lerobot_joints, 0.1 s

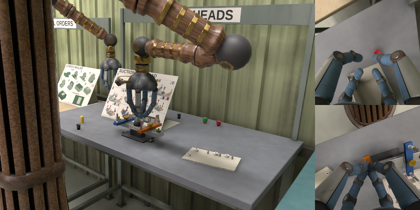R joints 60 65 -121 142 51 -92 61, 360 -153 147, 0 1 -100, 89 45 0, 9, tips 0 -13 179, 14 0 180, 0 15 179, -14 0 180. L joints 51 94 -125 91 93 -55 -121, 686 396 138, 0 0 -100, 93 36 0, 42, tips 0 31 179, 31 0 178, 0 -30 179, -30 0 179. Torso joints 532. Base. Camera -524 -940 507, 76 60 -26, 63 -78 3
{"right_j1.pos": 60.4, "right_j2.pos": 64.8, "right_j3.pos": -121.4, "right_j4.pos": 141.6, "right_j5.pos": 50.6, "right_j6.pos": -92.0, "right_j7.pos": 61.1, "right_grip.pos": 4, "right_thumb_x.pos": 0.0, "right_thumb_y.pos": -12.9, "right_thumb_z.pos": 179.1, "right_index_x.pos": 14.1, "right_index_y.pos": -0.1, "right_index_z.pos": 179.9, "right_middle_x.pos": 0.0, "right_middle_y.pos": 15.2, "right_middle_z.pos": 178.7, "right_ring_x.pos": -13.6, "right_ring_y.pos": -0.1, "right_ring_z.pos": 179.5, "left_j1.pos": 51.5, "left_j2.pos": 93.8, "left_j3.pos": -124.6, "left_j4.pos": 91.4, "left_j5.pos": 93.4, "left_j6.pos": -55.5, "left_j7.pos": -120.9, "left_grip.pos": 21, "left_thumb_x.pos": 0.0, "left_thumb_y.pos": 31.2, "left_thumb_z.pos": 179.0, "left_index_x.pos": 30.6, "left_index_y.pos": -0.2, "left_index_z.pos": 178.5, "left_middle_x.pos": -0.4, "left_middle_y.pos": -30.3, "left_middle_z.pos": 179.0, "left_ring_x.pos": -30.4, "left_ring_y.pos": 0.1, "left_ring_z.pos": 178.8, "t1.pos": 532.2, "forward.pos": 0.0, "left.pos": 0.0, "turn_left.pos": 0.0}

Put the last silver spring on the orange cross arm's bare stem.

{"right_j1.pos": 60.4, "right_j2.pos": 64.6, "right_j3.pos": -122.0, "right_j4.pos": 141.2, "right_j5.pos": 50.1, "right_j6.pos": -91.6, "right_j7.pos": 60.9, "right_grip.pos": 0, "right_thumb_x.pos": 0.0, "right_thumb_y.pos": -9.0, "right_thumb_z.pos": 176.9, "right_index_x.pos": 6.6, "right_index_y.pos": -0.8, "right_index_z.pos": 176.2, "right_middle_x.pos": 0.0, "right_middle_y.pos": 8.9, "right_middle_z.pos": 175.7, "right_ring_x.pos": -6.5, "right_ring_y.pos": 0.0, "right_ring_z.pos": 175.6, "left_j1.pos": 51.5, "left_j2.pos": 93.8, "left_j3.pos": -124.6, "left_j4.pos": 91.4, "left_j5.pos": 93.4, "left_j6.pos": -55.5, "left_j7.pos": -120.9, "left_grip.pos": 21, "left_thumb_x.pos": 0.0, "left_thumb_y.pos": 31.6, "left_thumb_z.pos": 179.0, "left_index_x.pos": 31.0, "left_index_y.pos": -0.8, "left_index_z.pos": 178.7, "left_middle_x.pos": -0.8, "left_middle_y.pos": -30.7, "left_middle_z.pos": 179.1, "left_ring_x.pos": -30.4, "left_ring_y.pos": -0.1, "left_ring_z.pos": 179.2, "t1.pos": 532.1, "forward.pos": 0.1, "left.pos": 0.0, "turn_left.pos": 0.0}
